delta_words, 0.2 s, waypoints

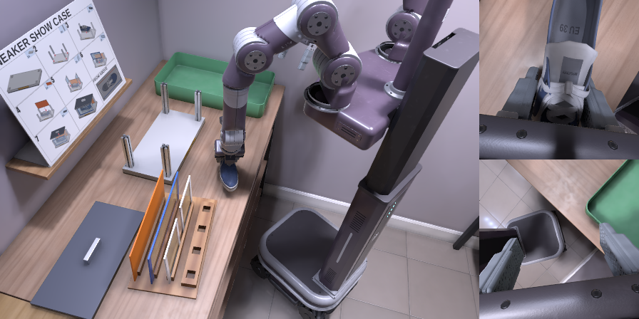R 241 713 1212, -30 90 -32, -61 7 79, 94. L 23 935 918, -5 89 44, 99 0 10, 50. Base. Camera 993, 5 71 70, 100 -7 0

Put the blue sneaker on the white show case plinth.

R right 0 L left 5 up 17 near 10 ccw 9 close 6
